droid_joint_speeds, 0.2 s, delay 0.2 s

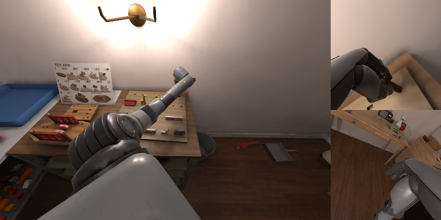R joints 82 120 -67 119 -101 95 -95, 421 -437 341, 0 0 -100, 36 -93 0, 96, tips 17 -13 122, 29 106 123, 6 107 125, -18 107 121. L joints 30 37 2 65 9 -71 42, 646 568 83, 0 0 -100, -67 -74 0, 9, tips 17 -33 123, 25 -58 125, 6 -59 125, -13 -41 61. Torso joints 657. Base. Head 52 46. Camera 100 63 613, 43 55 -72, 78 -62 0

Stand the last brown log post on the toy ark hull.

[0.00, 0.00, 0.00, 0.00, 0.00, 0.00, 0.00, 0.00, 0.000, 0.000, 0.000, 0.000, 0.000, 0.000, 0.000, 0.000, 0.000, 0.000, 0.000, 0.000, 0.08, 0.08, 0.07, 0.16, 0.05, -0.26, -0.08, 1.00, 0.000, 0.000, 0.000, 0.000, 0.000, 0.000, 0.000, 0.000, 0.000, 0.000, -0.005, -0.007, 0.000, 0.000, 0.000, 0.00, 0.00, 0.00]
